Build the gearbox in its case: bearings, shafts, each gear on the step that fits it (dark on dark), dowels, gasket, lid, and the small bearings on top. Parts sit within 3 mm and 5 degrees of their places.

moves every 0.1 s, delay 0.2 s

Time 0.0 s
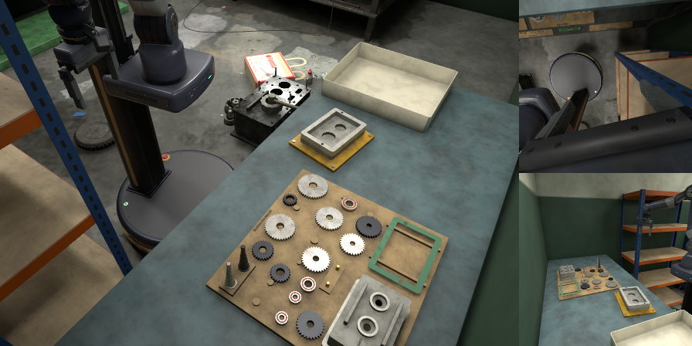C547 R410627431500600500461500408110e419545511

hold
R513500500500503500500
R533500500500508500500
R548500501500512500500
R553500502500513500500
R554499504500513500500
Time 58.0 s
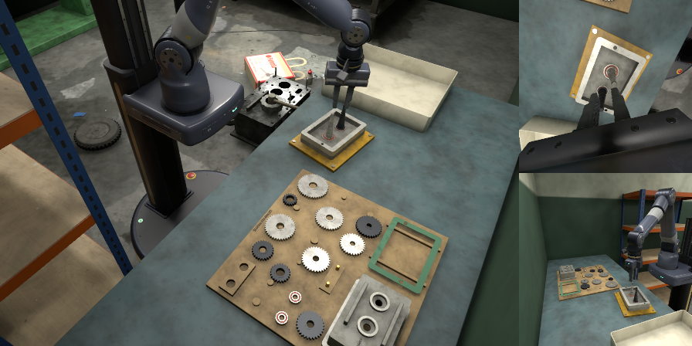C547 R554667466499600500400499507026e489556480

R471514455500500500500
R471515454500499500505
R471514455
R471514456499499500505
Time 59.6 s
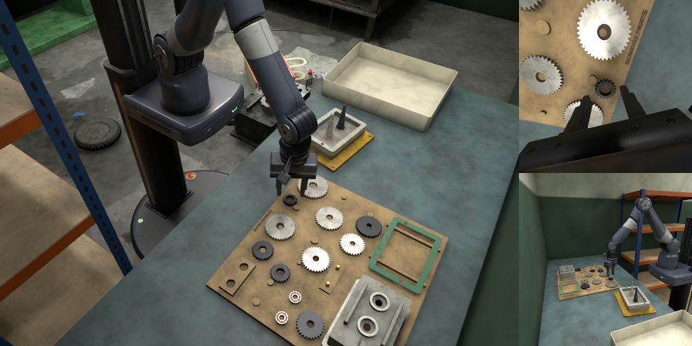C547 R521692411500600501400500504049e485566448

hold
R500499501
hold
R500500501
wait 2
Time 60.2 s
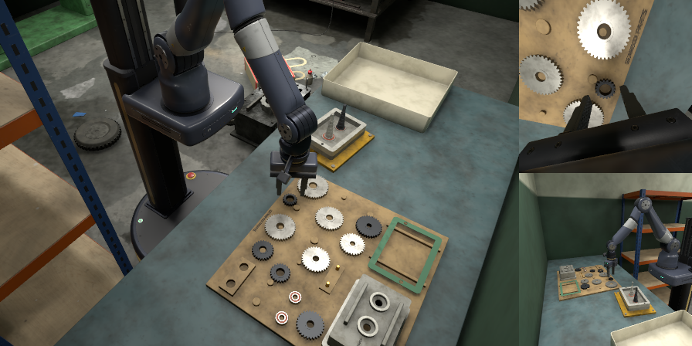C547 R521692411500600501400500504049e485566448

hold
R499507500
R499514500
R500517500
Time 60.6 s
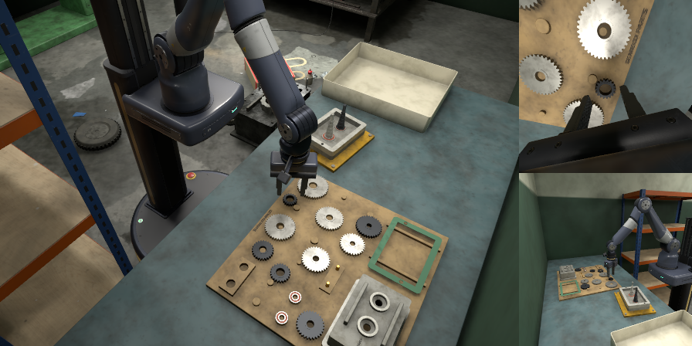C547 R521692411500600500400500504049e485566448

R499515500
R499509500
hold
hold
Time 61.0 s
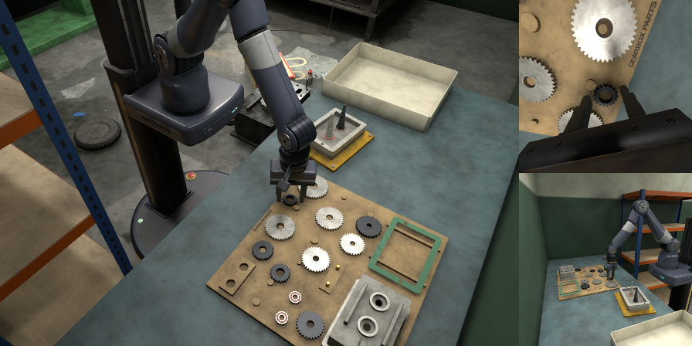C547 R521699411500600501400500504049e488570445

R500499501500500500460
R500499501500500500460
R499499500500500500460
R499499500500500500461
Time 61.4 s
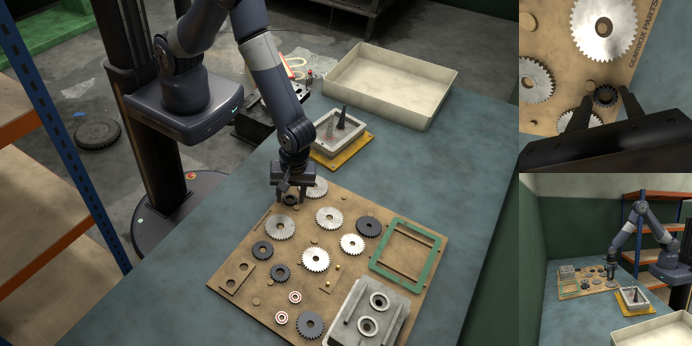C547 R521700411500600501400500504043e489570445

hold
hold
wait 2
R500486502
R503472506
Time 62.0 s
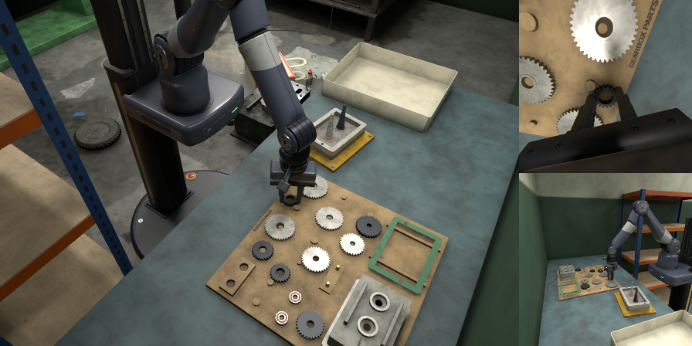C547 R521699411500600501400500504034e489570445

R510464517
R517463529500501500500
R522466538
R524473542
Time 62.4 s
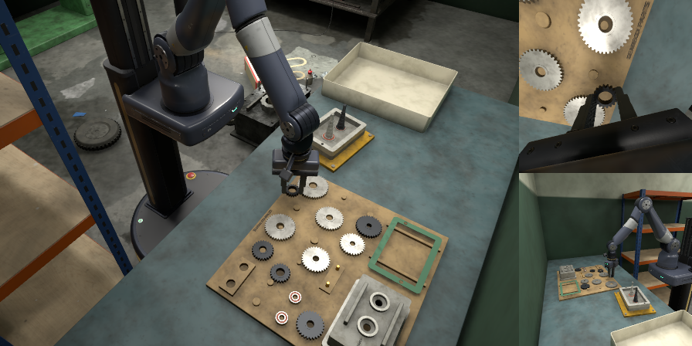C547 R523690415500600500400500504034e486565451

R527477544
R527481544501501500500
R527483545
R528483546
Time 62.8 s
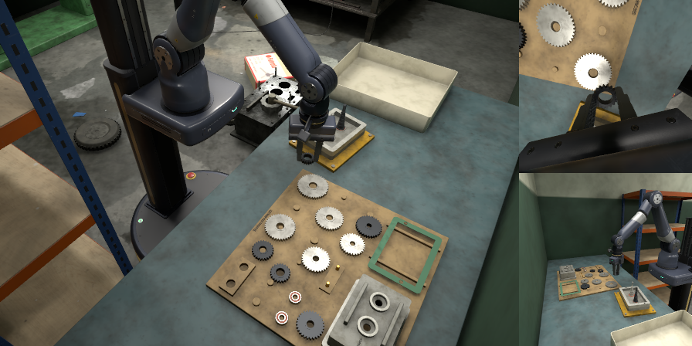C547 R533678432499600500400499505034e485558464

R528482546
R528483545500501499500
R528484545
R527486545501501500500
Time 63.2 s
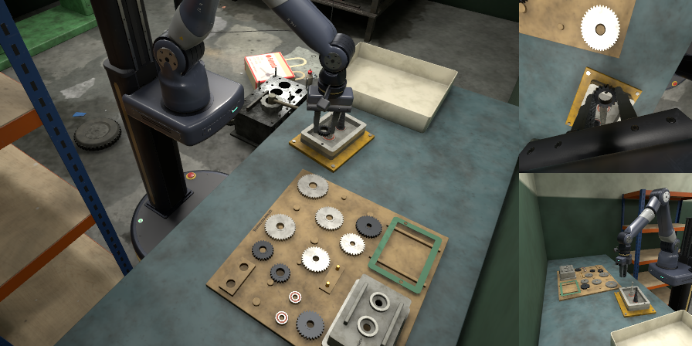C547 R545670452499600500400499506034e487556475

R527491545
R527497543
R519507531
R509514517
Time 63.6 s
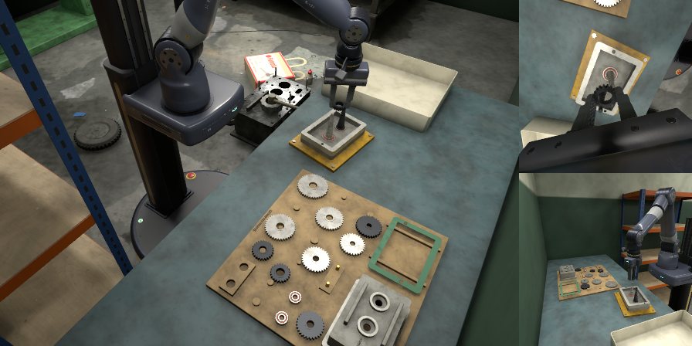C547 R558665471499600500400499508034e491556484

R502511505
hold
R499499499
hold
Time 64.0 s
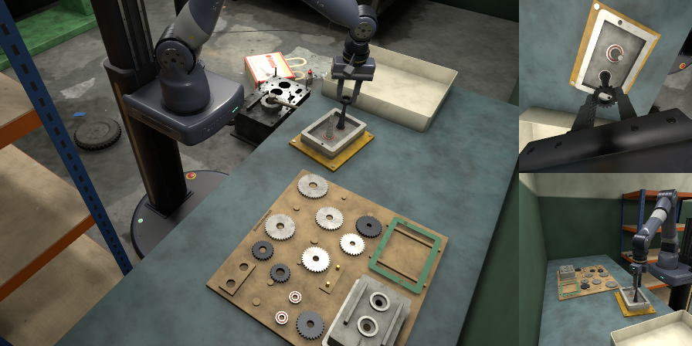C547 R563669481499600500400499508034e496560487

hold
hold
R498499499
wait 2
R499499499
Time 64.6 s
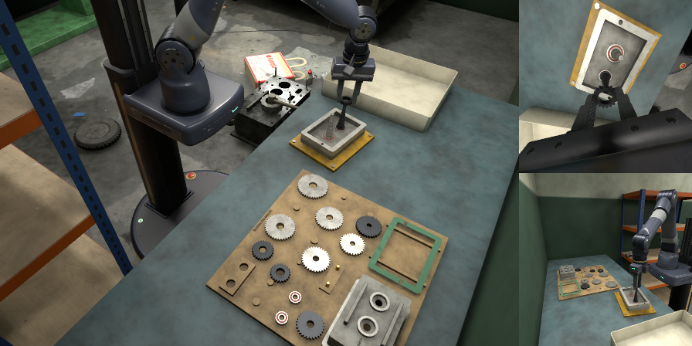C547 R563669480499600500400499508034e496560487

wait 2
R499508500
R499517500
R499522500
R499523499
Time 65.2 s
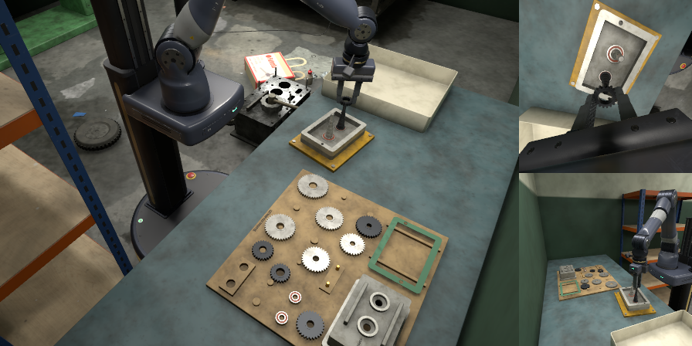C547 R563670480499600500400499508034e497560487

R499523499
R499523499
R498521500
R498519500
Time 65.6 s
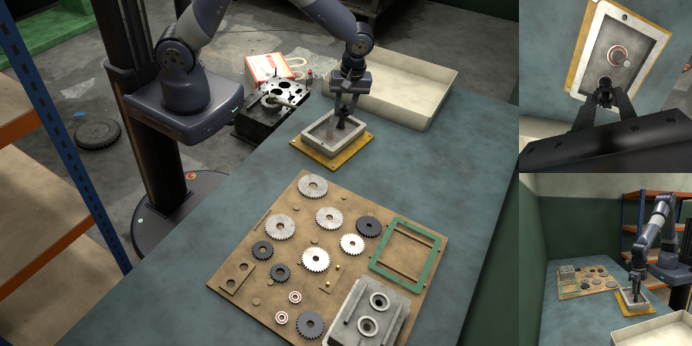C547 R563680480499600501400499508034e502564486

R499515500
R499509500
R499507500
R499506499
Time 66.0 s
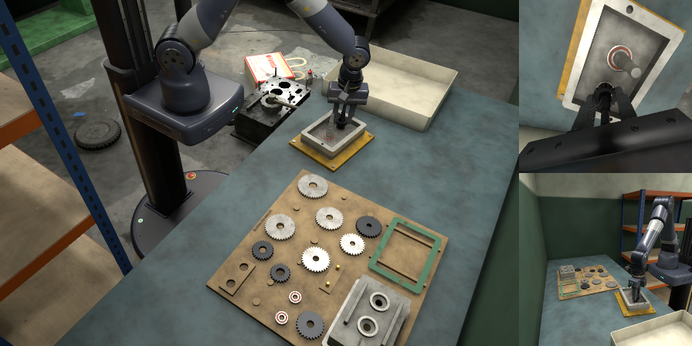C547 R563689480499600501400499508034e506568486

R499503499
hold
R499499500
hold
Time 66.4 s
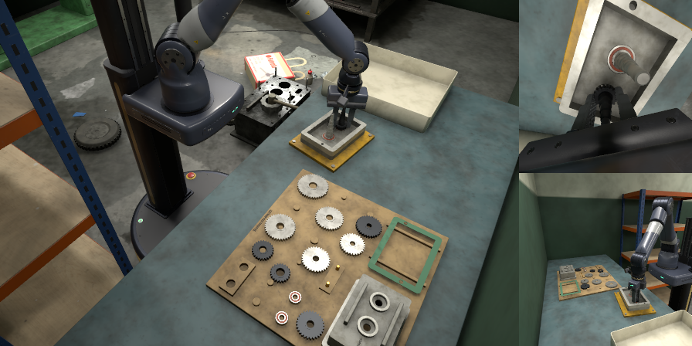C547 R563692480499600501400499508034e508570485

R499500500500500500510
R499499500500500500507
R499499500
hold
hold
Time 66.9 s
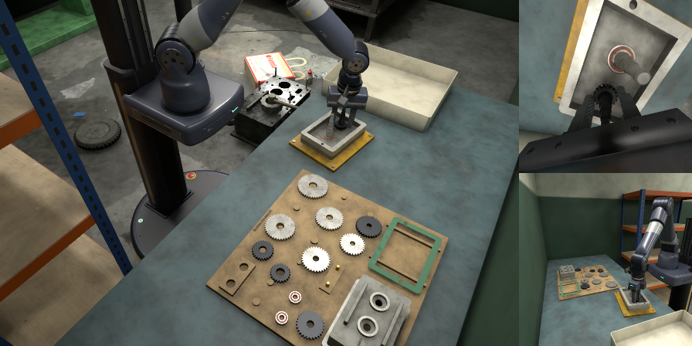C547 R563692480499600500400499508041e508570485

hold
R499488499
R499474499
R499460500
R498451499500500500503
R494450491
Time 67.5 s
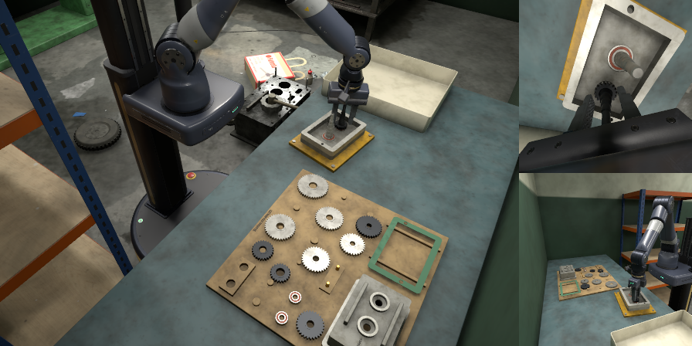C547 R563685480499600500400499508041e503565486

R489458480500499500509
R484478466
R479501456500499500510
R477515452
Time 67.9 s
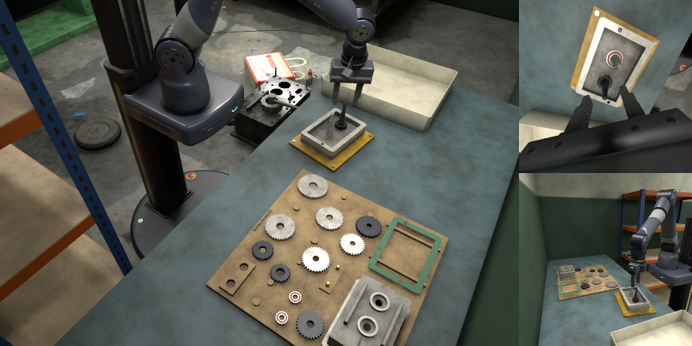C547 R561666474500600500400500507053e492557484

R477518451500500500511
R476519452
R476519452499499500511
R478519453
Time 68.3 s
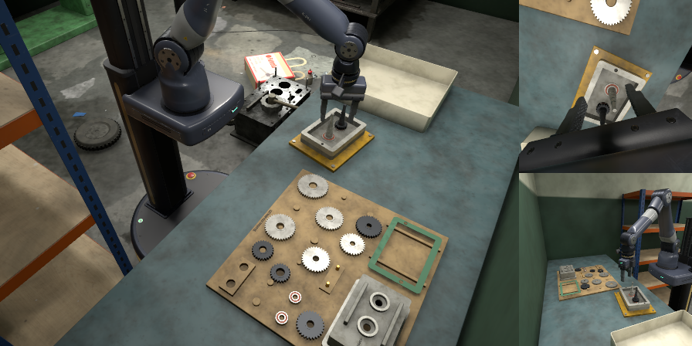C547 R551672454500600501400500506073e491558474

R478521454499499500511
R478524456
R480527460500500501506
R486527471
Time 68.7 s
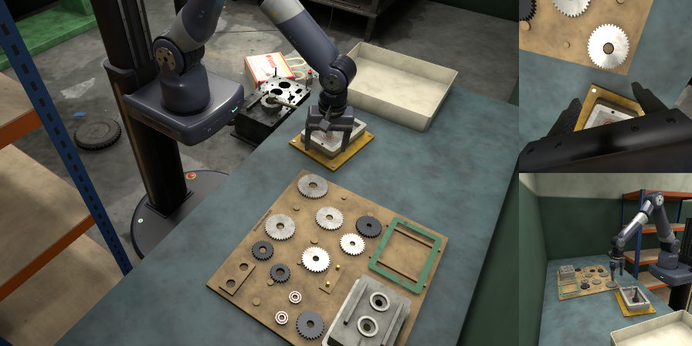C547 R542681434500600501400500505092e491562462

R491524483499500500500
R496514493
hold
hold
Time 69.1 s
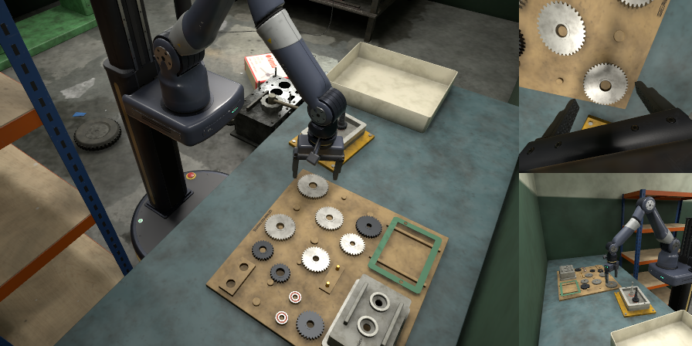C547 R537692423499600501400499505097e494568455

hold
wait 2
R500499501
hold
hold
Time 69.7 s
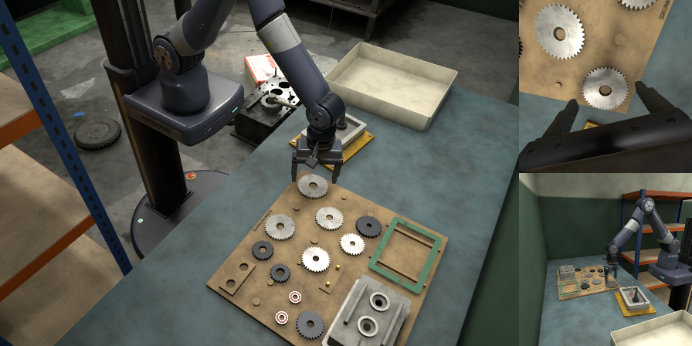C547 R537692423499600500400499505097e494568455

hold
R499507500
R499515501
R499517500
R499515500
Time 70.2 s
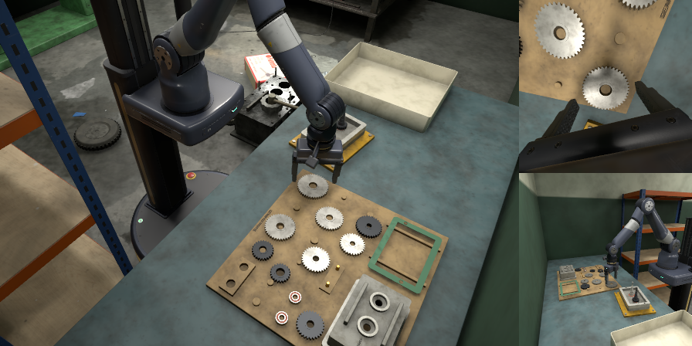C547 R537693423499600500400499505097e495569454

R499508500
hold
hold
R499500500500500500460
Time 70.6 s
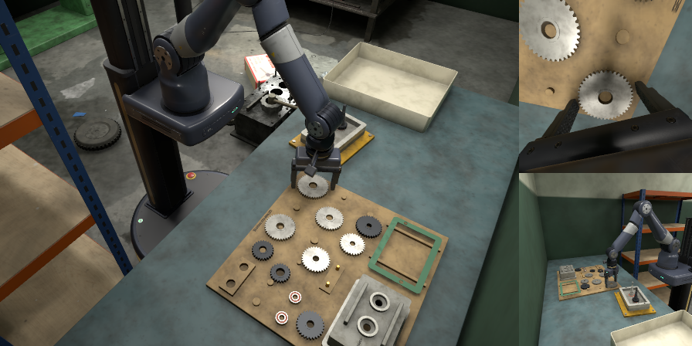C547 R537699423499600500400499505097e497572452

R499500500500500500460
R499499500500500500460
R499499500500500500460
R499499500500500500490
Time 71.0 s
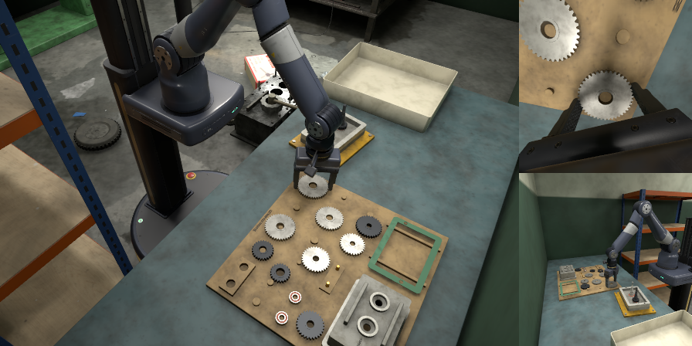C547 R537700423499600500400499505083e498572452

R499499500500500500490
R499499500500500500490
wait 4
R500486502
R501472506500499500500
R505460515
R508454524500499500500
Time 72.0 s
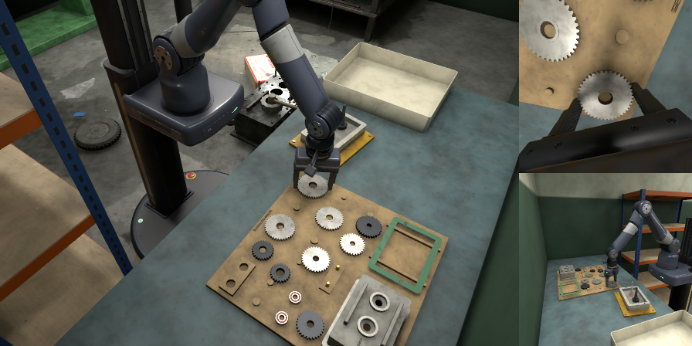C547 R537698423499600500400499505083e497571453

R511456533500499500500
R512461538500499500500
R513466541500499500500
R514468543500498500500
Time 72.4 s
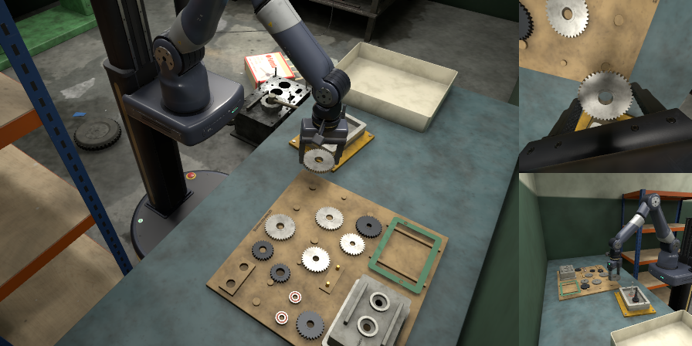C547 R541680433499600500400499503083e490561464

R515471544
R516474546500499499500
R516483547500499499500
R514494545500499500500
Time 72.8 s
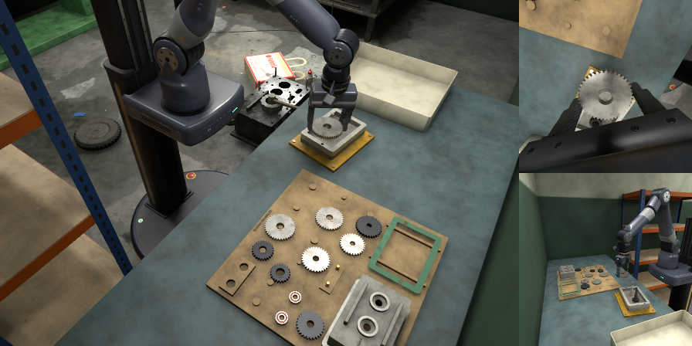C547 R547667451499600499400499501083e486555476

R509509529
R504518513501499500500
R500514502
R499504500
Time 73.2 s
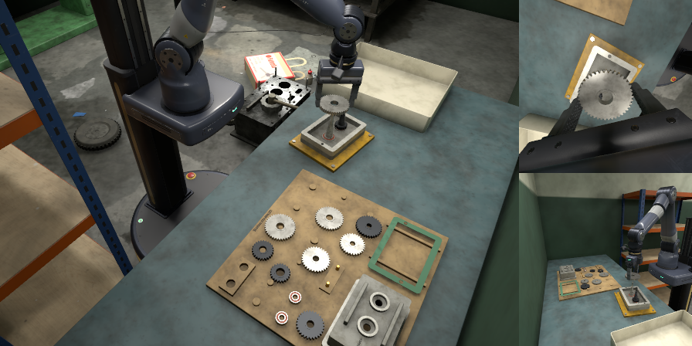C547 R553665469499600499400499500083e487555483

hold
hold
R499507499
R499516499
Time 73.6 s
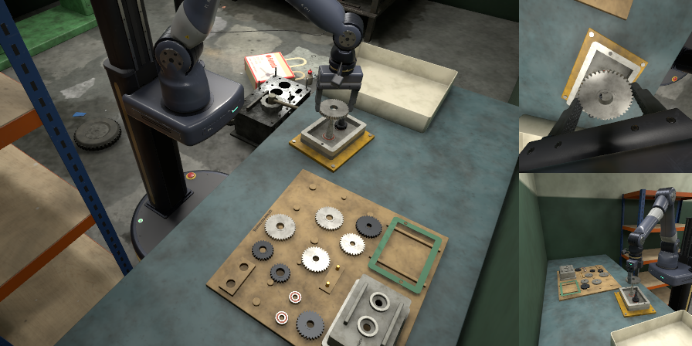C547 R553669470499600500400499499083e490556483

R499521500
R499522500
R499522500
R498522499
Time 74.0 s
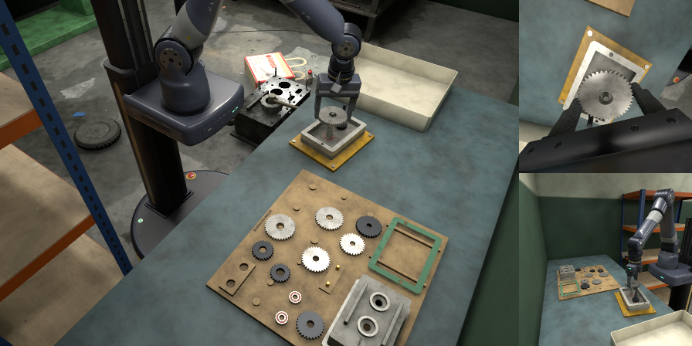C547 R553678470499600500400499499083e495559482

R498520500
R499518500
R499513500
R499508499
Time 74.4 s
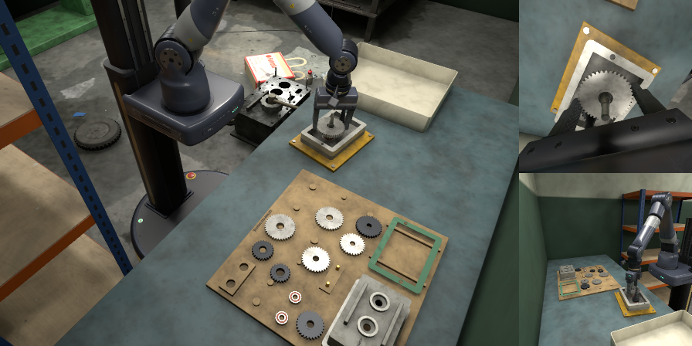C547 R553687470499600500400499499083e500564481

R499506500
R499505500
R499502500
hold
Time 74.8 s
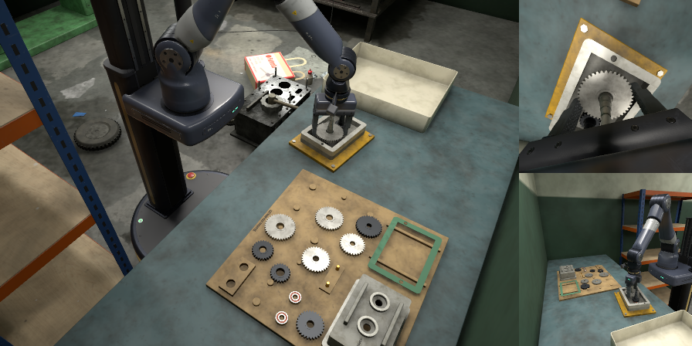C547 R553691470499600500400499499083e502565480

hold
hold
hold
R499499500500500500510
R499499500500500500506
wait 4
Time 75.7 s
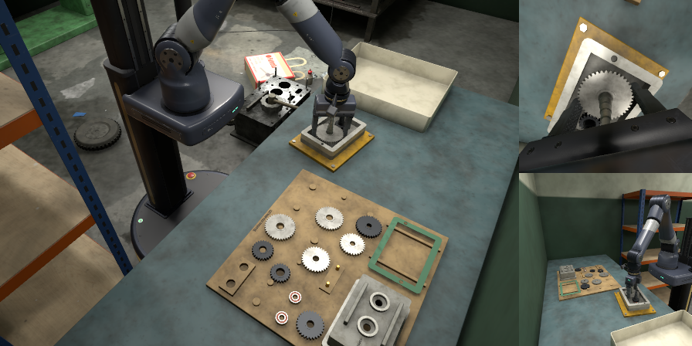C547 R553692470499600500400499499088e503566480

R498494498
R498484497
R494478486
R488479470
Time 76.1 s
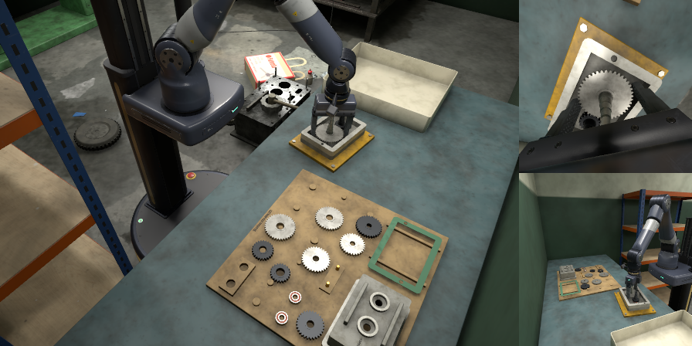C547 R553690469499600500400499499089e501564480

R483485456500501500496
R481492451
R481496450500501500496
R480499449
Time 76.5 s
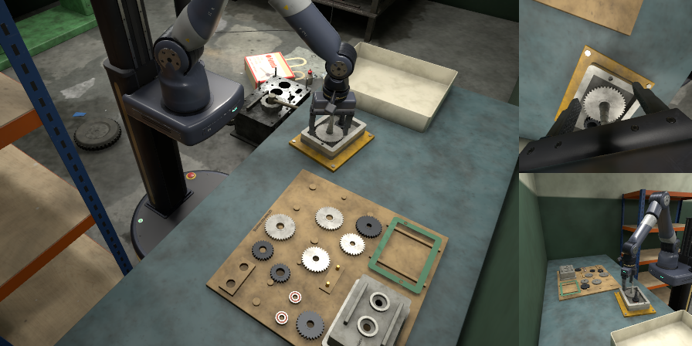C547 R549683458499600500400499500085e495561475

R480500449500501500497
R480501448
R480501449499501500497
R481501449
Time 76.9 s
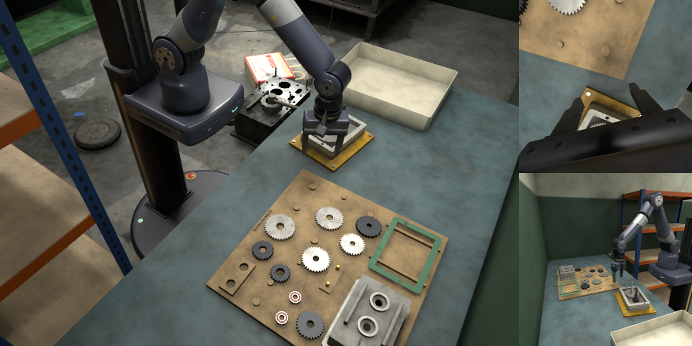C547 R540682433499600501400499501078e490562462

R481500450500501500497
R481501449
R481501450499500500496
R480501449499500500500
